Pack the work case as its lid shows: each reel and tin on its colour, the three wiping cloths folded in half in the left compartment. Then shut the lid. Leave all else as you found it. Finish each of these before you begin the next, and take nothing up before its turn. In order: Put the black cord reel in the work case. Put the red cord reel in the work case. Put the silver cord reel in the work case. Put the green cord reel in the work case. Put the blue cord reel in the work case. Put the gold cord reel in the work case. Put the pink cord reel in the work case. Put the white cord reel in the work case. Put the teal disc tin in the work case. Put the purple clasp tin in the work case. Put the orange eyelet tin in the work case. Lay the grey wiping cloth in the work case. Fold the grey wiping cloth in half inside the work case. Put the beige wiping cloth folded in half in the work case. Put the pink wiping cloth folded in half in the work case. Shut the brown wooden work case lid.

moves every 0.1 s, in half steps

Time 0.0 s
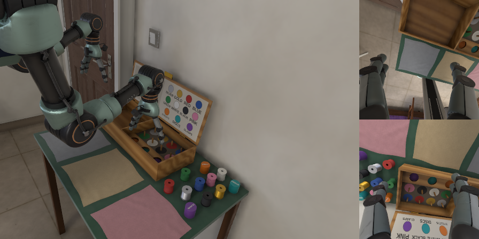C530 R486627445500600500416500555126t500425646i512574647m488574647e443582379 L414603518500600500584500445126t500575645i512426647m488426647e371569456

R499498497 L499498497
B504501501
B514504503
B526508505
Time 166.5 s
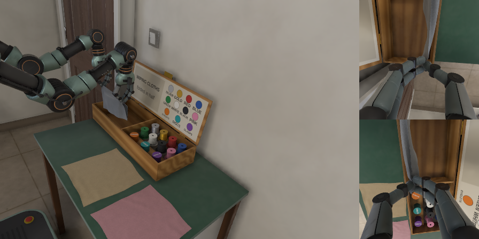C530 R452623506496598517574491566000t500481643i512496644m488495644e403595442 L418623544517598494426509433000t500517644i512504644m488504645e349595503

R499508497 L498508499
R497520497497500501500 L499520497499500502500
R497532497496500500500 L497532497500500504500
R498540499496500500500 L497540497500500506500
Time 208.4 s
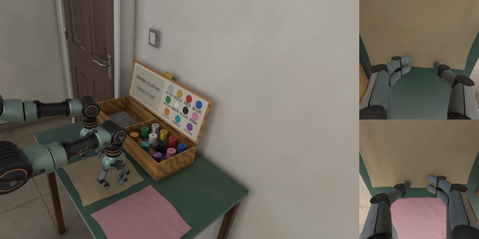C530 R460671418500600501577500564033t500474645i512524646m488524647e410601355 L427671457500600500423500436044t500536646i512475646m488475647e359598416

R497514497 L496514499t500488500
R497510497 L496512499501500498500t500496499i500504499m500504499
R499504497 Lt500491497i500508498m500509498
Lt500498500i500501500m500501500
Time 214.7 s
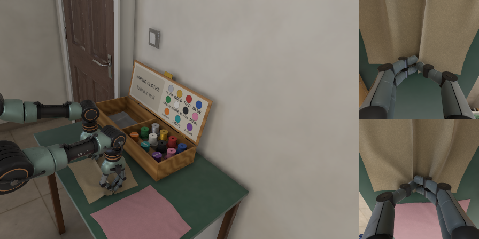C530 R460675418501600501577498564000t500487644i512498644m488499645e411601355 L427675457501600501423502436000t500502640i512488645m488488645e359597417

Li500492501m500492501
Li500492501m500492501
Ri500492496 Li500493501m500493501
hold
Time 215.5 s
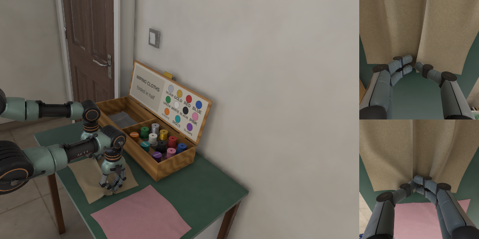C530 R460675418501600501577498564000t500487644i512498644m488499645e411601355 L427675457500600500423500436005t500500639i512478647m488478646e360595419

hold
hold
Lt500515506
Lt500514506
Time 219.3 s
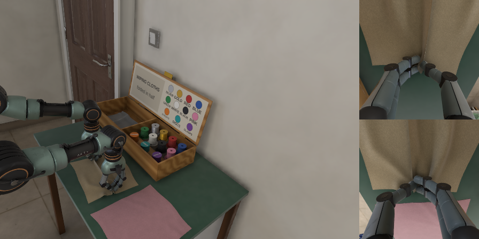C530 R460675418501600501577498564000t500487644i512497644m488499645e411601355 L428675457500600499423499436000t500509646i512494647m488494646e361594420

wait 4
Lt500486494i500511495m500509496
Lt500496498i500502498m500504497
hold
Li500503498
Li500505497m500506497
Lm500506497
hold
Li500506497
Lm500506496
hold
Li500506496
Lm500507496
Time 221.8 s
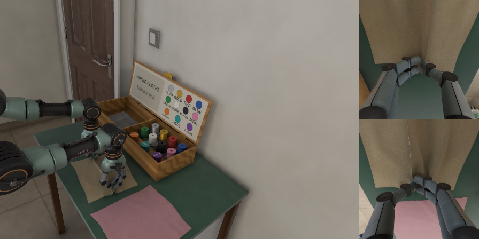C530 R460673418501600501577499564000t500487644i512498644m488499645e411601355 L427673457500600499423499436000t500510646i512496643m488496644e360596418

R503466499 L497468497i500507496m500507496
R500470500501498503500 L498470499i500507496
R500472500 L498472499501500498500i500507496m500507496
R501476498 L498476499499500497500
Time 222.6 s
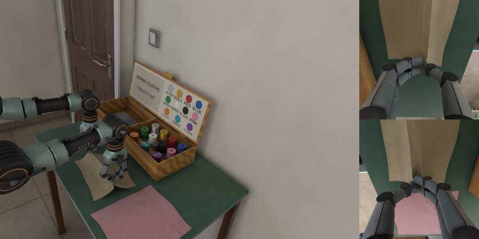C530 R460664419499600502576500565000t500487644i512498644m488499645e411601355 L427664457502600498424500435000t500511646i512498641m488497642e359598416

hold
hold
R499492497 L496492499m500506496
R500484500501500503500 L498482499
R502472501503498503500 L500470500499498497500
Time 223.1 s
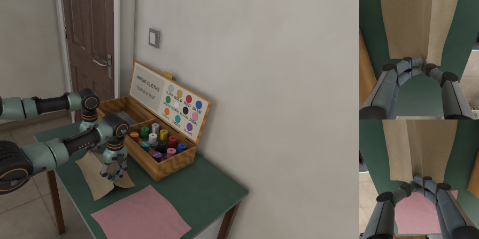C530 R460662419498600502576500565000t500487644i512498644m488499645e411601355 L427662457502600498424500435000t500511646i512499641m488498641e359598416

R504460501503498503500 L502458501497498497500
R504450501504498501500 L499450502495498496500
R506442502505498504500 L501442503495498496500
R503436503505500504500 L501436503495500496500
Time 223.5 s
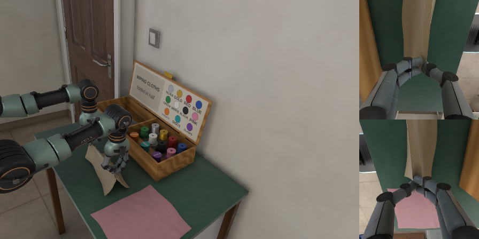C530 R462652420495600505575500566000t500487644i512497644m488499645e413600356 L428652458505600495425500434000t500511646i512499641m488498641e359598416

R504434501506500502500 L501434503498500495500
R502434501508498501500 L499436502498500493500
R500436500509498499500 L498436499499500491500
R500436500507500498500 L498436499501500492500
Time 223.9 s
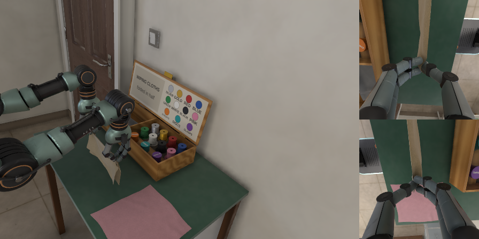C530 R463638420495599511575497566000t500487644i512497644m488499645e413599356 L429638459510599494425504434000t500511646i512499641m488498641e359598417

R498436499507500498500 L498438499500500494500
R500442500507500498500 L500442500500500494500
R501454498504500500500 L500452500500500494500
R501464498504500500500 L498464499500500496500
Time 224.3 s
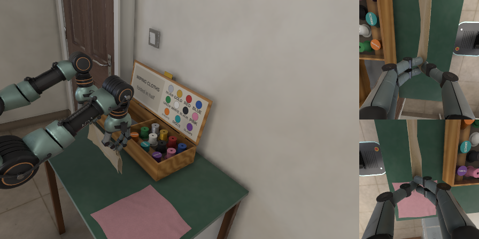C530 R463626420496599516575493566000t500487644i512497644m488499645e414597357 L429626459515599494425508434000t500511646i512499641m488498641e360596417

R498472499 L498472499499500497500
R498484499 L498484499
R498492499 L498492499
hold
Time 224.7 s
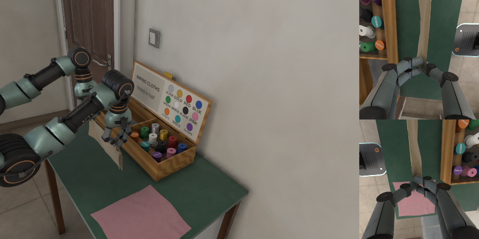C530 R463623421496598517575492566000t500487644i512497644m488499645e415597358 L429623459517598494425508434000t500511646i512499641m488498641e361596418

hold
hold
hold
B503505500
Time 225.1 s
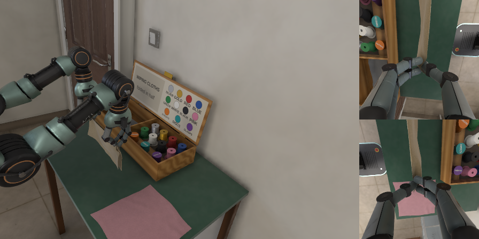C530 R463623421496598517575492566000t500487644i512497644m488499645e415597358 L429623459517598494425508434000t500511646i512499641m488498641e361595418

B508513500
B515522500
B521530500
B525538500
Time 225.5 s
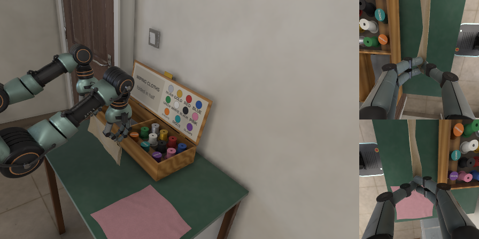C530 R462623430496598517575491566000t500487644i512497644m488499645e413597368 L428622469516598494425508434000t500511646i512499641m488498641e359595428

L497500503 B529546500
B533551500
B536554500
B536555501
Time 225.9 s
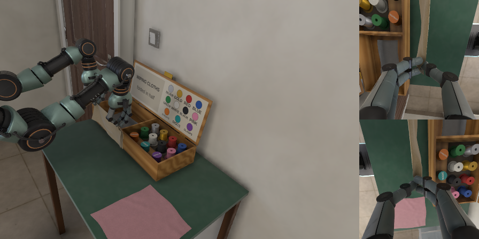C530 R458623452496598517575492566000t500487644i512497644m488499645e409597393 L424622491517598494425508434000t500511646i512499641m488498641e355595453

B536555501
B536554500
B534551500
B531547500
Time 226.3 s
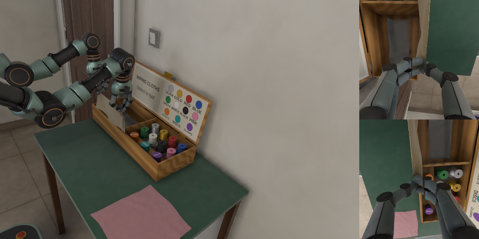C530 R453623484496598517575492566000t500487644i512497644m488499645e405597421 L419623523517598494426508434000t500511646i512499641m488498641e351596481

B527541500
B523534500
B518527500
B511517500
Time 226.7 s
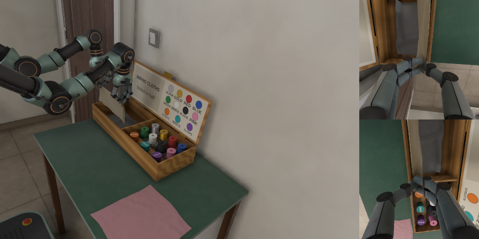C530 R450623503496599517575492566000t500487644i512497644m488499645e402597439 L416623542517598493426508434000t500511646i512499641m488498641e348596500

B505508500
L499496491503500499500
hold
hold
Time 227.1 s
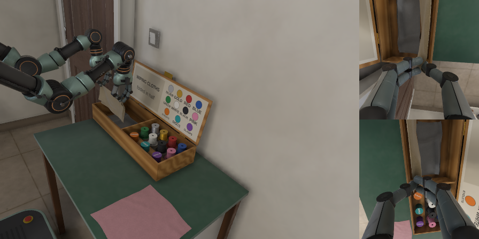C530 R450623504496598517575492566000t500487644i512497644m488499645e401597442 L416622543517598494426509434000t500511646i512499641m488498641e347596501

hold
hold
hold
hold
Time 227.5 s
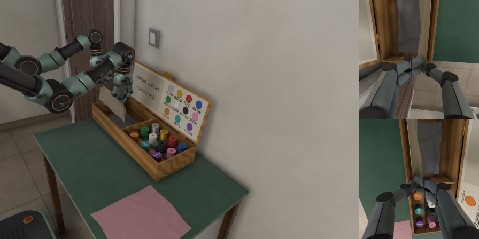C530 R450623505496598517575492566000t500487644i512497644m488499645e402597442 L416623543517598494426509434000t500511646i512499641m488498641e347596502

R498496495
hold
hold
hold
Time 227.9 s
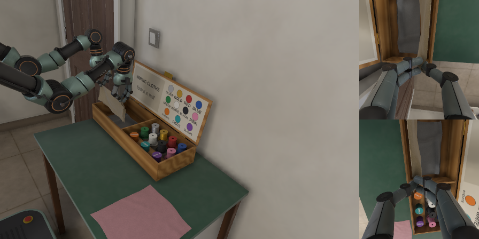C530 R450623505496598517575492566000t500487644i512497644m488499645e402597442 L416623543517598494426509434000t500511646i512499641m488498641e347596502

hold
hold
hold
hold
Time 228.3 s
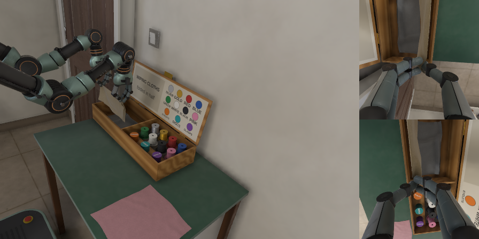C530 R450623505496598517575492566000t500487644i512497644m488499645e402597442 L416623543517598494426509434000t500511646i512499641m488498641e347596502

hold
hold
hold
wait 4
R498508499 L498508499
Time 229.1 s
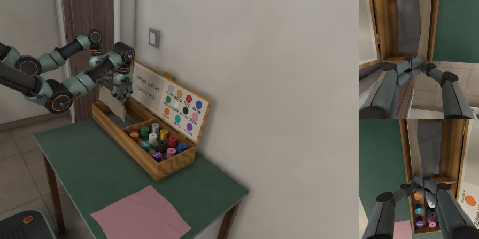C530 R450623505496598517575492566000t500487644i512497644m488499645e402597442 L416623543517598494426509434000t500511646i512499641m488498641e347596502

R500520500497500501500 L500520500499500502500
R500534500496500500500 L500532500500500504500
R500542500494500500500 L502540501500500506500
R500548500494500500500 L503548499500500506500
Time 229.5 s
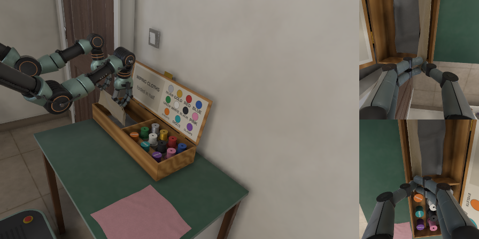C530 R450630505495599514575494566000t500487644i512497644m488499645e401597441 L416630543514599494425506434000t500511646i512499641m488498641e347596502

R502548501494500500500 L502550501500500506500
R501550498493500502500 L500550500500500506500
R500550500495502502500 L502550501500500506500
R504548501496502500500 L504548501502500507500
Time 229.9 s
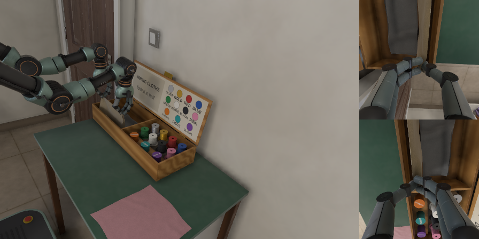C530 R450641505494599509575498566000t500487644i512497644m488499645e402597441 L417641544509599493425502434000t500511646i512499640m488498641e347596502

R507542505497500497500 L507542505
R513530511500500494500 L514530509505500498500
R516520515505500493500 L516518515507500494500
R518514515505500491500 L518514515507500494500
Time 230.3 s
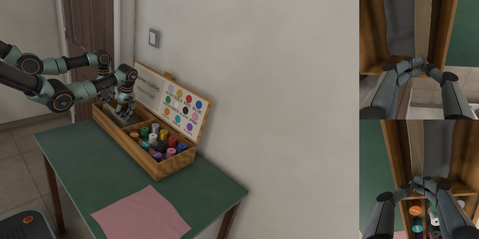C530 R453649508497600509575496566000t500487644i512497644m488499645e403596442 L420649546508600496425504434000t500511646i512499640m488498641e348594504

R518512515505500491500 L518512515509500493500
R518512515505500491500 L518512515509500493500
R517512513505500491500 L516514515507500494500
R515510512508500490500 L514510514507500492500
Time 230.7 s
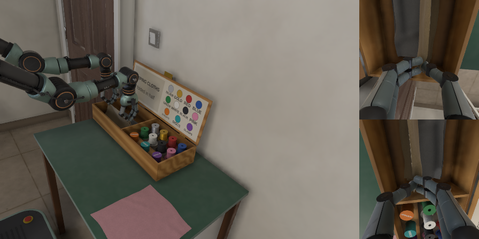C530 R457652511503599512575490566000t500487644i512497644m488499645e405594443 L424652549512599501425510434000t500511646i512499640m488498641e349591506

R515510512508500490500 L513510511510500491500
R513512511505500491500 L511512511509500493500
R513512511505500491500 L513512511507500492500
R513514511508502490500 L512512513507500492500
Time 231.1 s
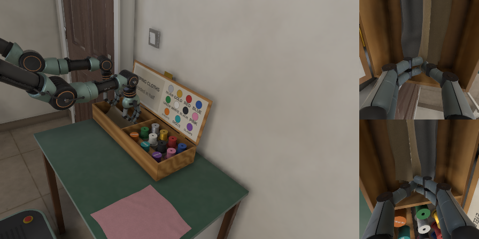C530 R461655515510598517573481565000t500487644i512497644m488499645e405593443 L428655553518598508426519435000t500511646i512499640m488498641e349591506

R512514509508502490500 L511514511507500492500
R510514508505500491500 L512514509509500493500
R510512508505500491500 L510512508509500493500
R510510508507500492500 L508510507507500492500
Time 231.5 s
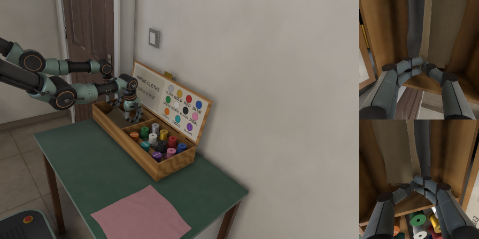C530 R464658517516597521573475564000t500487644i512497644m488499645e405594443 L431658555523597513427526436000t500511646i512499640m488498641e350591506

R508512507505500491500 L506512507507500494500
R507512505505500491500 L506512507507500494500
R507512505505500493500 L507512505507498494500
R505512504505500493500 L503512503507498494500
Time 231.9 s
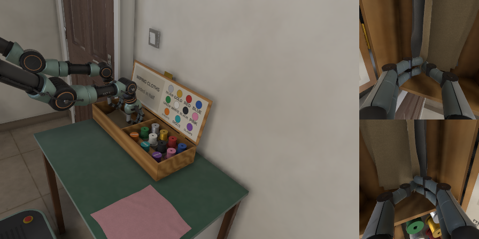C530 R466662519521595525571468563000t500487644i512497644m488499645e405594442 L433662558527595518429532438000t500511646i512499640m488498641e350591506

R507508505505500493500 L505510504507500494500
R503512503505500493500 L503512503505500493500
R505510504505500493500 L504510506505500493500
R503512503505500493500 L503512503507500494500
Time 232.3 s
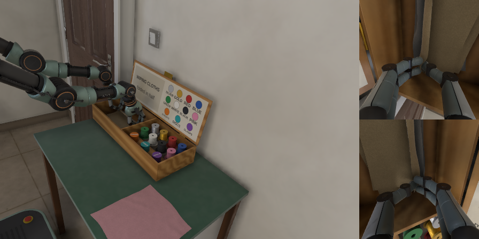C530 R468665521526593528569462561000t500487644i512497644m488499645e405594442 L435665559531593522431538439000t500511646i512499640m488498641e350591507

R505510504507500494500 L503510503507500494500
R504510501507500494500t500512495 L502510501506500496500
R504508501504502495500 L501506503506500496500
R500504500501500496500 L500502500
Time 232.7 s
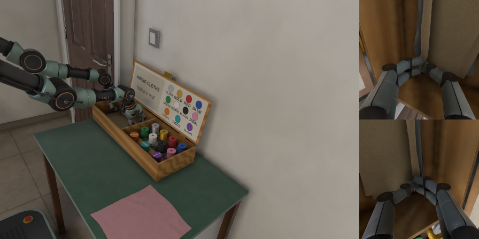C530 R470668522530590531568457559000t500487644i512497644m488499645e405594442 L436668560535590526432543441000t500511646i512499640m488498641e350590507

R498498499i500492496m500490495
hold
hold
hold
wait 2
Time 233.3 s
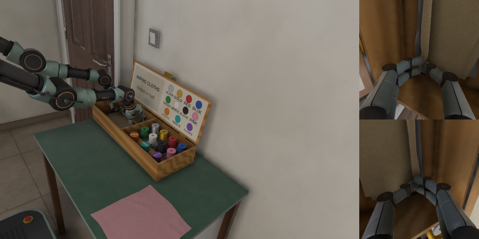C530 R470668522530590532567456560000t500487644i512498644m488499645e405594442 L436668560535590526432544441000t500511646i512499640m488498641e350590507

L494494498
hold
hold
hold
R499496497t500510496i500494497m500493496 Lt500511499i500479507m500480506
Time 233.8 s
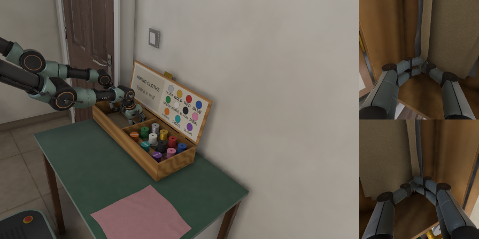C530 R470668522530590532567456560000t500487644i512498644m488499645e405594442 L436668561535590526432544441000t500511646i512499640m488498641e350590507

R501496498501502498500t500503498i500505500m500504499 L498496499501500498500t500513499i500474507m500475507
R502494501t500495501i500518502m500516501 L500494500t500514500i500474507m500475507
R501494503503500499500t500491502i500520502m500520502 L502494501501500498500t500505501i500492502m500492502
R501494503503500497500i500519502m500518502 L501494503503500497500t500499500i500502499m500502499
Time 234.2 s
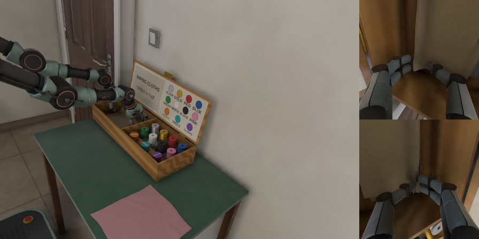C530 R471667523532589532567455559010t500484644i512510646m488511646e406593443 L437668561536589527433545441032t500524645i512474648m488475648e350590507

R503496499503500497500i500510501m500509501 L501494503503500497500
R502494501503500497500 L502494501503500497500t500498500i500504499
R504494501503500497500 L503492503504500495500
R503494503504500495500 L501494503504500495500m500501500
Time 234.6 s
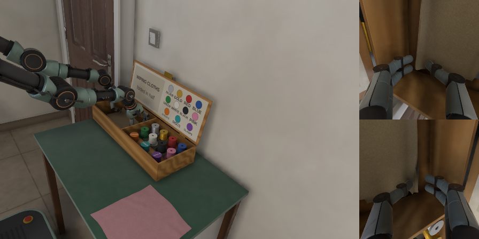C530 R472667524533588534566452558024t500479646i512520647m488520647e406593443 L438667562538588529434548442025t500521646i512480646m488479646e350590507

R503494503504500495500 L501494503503500497500
R503496503503500497500 L503494503503500497500
R505494504503500497500 L503492503504500495500
R504494501504500495500 L501496503504500495500
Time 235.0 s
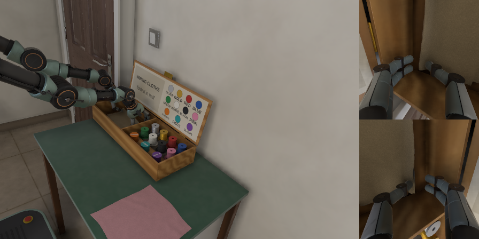C530 R473667525536586536565449557024t500479646i512520647m488520647e406593443 L440666563540586531435551443024t500521646i512480646m488480646e350589507

R502494501 L499496502
L498494499501500498500
hold
hold
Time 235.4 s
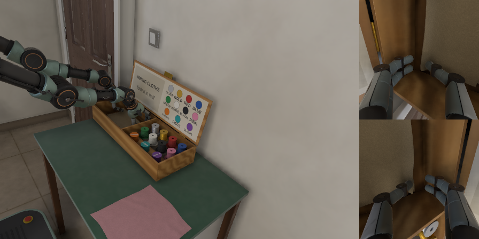C530 R474666526537585537564447556024t500479646i512520647m488520647e406593443 L440666564542585532436553444024t500521646i512480646m488480646e350589508

hold
R496490494499500502500 L495488496497500501500
R494480493496498505500 L491478495496500505500
R490470492495498509500 L488470491493502508500
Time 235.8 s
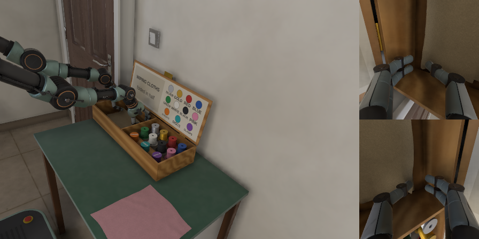C530 R474665525536586536565449557024t500479646i512520647m488520647e406593443 L440665564541586531435551443024t500521646i512480646m488480646e350590507

R487462489494500511500 L487462489490502509500
R482460485491500514500 L482460487488500510500
R481460482490498515500 L477460483485500511500
R476458478489498517500 L474460478484502513500
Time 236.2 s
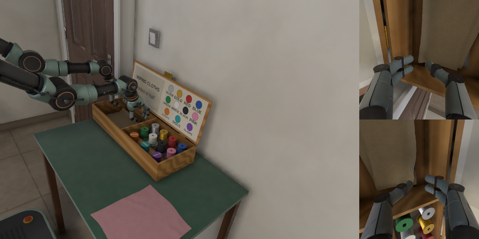C530 R470656522525592530569461561024t500479646i512520647m488520647e405594442 L436656560533592521431539439024t500521646i512480646m488480646e349592506

R471458474487500518500 L471458476484502515500
R467458473486500520500 L467458473483500517500
R467458473486498520500 L466458472483500517500
R466462470487498518500 L466462470484502515500
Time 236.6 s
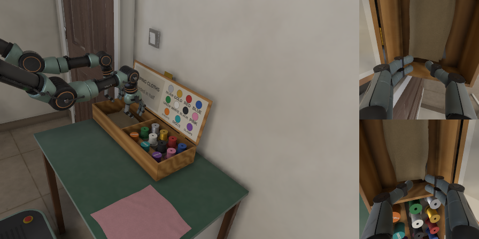C530 R463648516511597521573478565024t500479646i512520647m488520647e405594443 L429648554522597509427523436024t500521646i512480646m488480646e349592505

R465466468487500518500 L463466469484502515500
R460474466487500518500 L460474466484500515500
R458478463489500517500 L458478465484500515500
R460484466490500515500 L461482466487500512500
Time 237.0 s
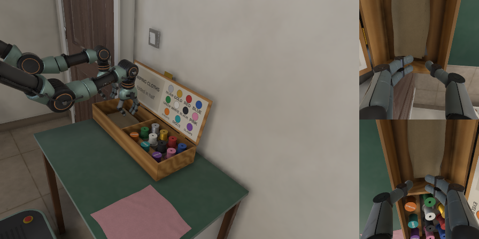C530 R455643509499599512575493566024t500479646i512520647m488520647e404595442 L421642547512599497425507434024t500521646i512480646m488480646e348594504

R467488473491500512500 L467486473490500509500
R477488481493500508500 L475490480493500508500
R484492485495500507500 L483492487495500507500
R490496492
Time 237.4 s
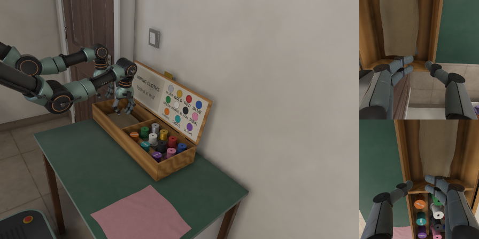C530 R450641505494599508575499566024t500479646i512520647m488520647e402597441 L416641543507599493425501434024t500521646i512480646m488480646e347595503

L497498497
hold
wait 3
L501498498
hold
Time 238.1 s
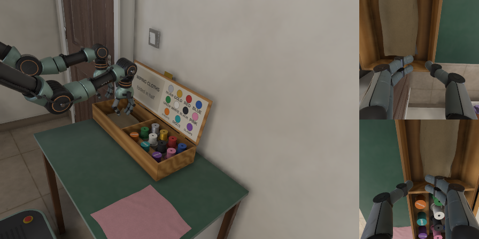C530 R450641505493599508575500566024t500479646i512520647m488520647e402597441 L416641543507599492425500434024t500521646i512480646m488480646e347595503

hold
hold
B499498500
B498494500
B496487500
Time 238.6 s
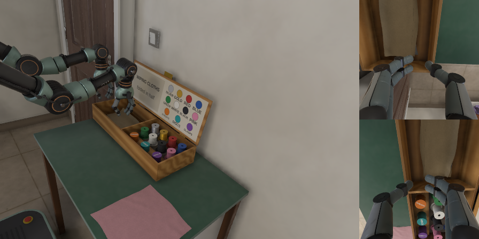C530 R450641504493599508575500566024t500479646i512520647m488520647e403597440 L417641542507599492425500434024t500521646i512480646m488480646e348595502

B493479500
B490472500
L501496492 B488466500
B486459500
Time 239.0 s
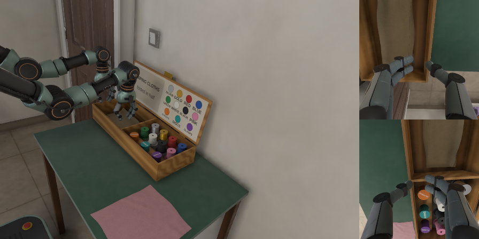C530 R454641495493599508575500566024t500479646i512520647m488520647e407597429 L421641533507599492425500434024t500521646i512480646m488480646e353595491

B484453500
B483450500
B481445500
B479441500
